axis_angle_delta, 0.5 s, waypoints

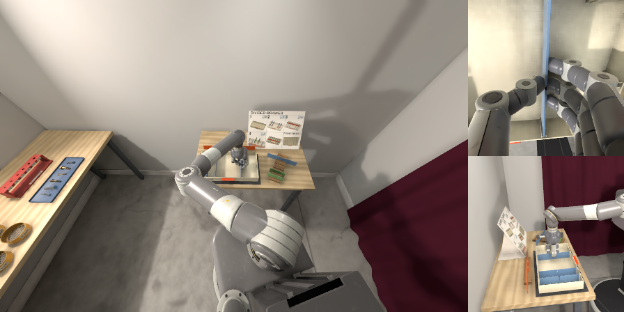R 618 -91 49, -4 -12 -99, -30 -94 12, 0, tips 0 -12 175, 30 9 178, 0 9 178, -30 10 178. Base. Camera 12 136 978, 59 -17 -79, -28 -96 0

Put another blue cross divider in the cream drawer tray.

position: 0.0 -0.2 2.8; rotation: -0.08 -0.54 0.84 0.2; gripper: 0.8; thumb: 0.0 -0.5 0.0; index: 0.0 0.6 0.0; middle: 0.0 0.5 0.0; ring: 0.0 0.5 0.0
base: 0.0 0.0 0.0
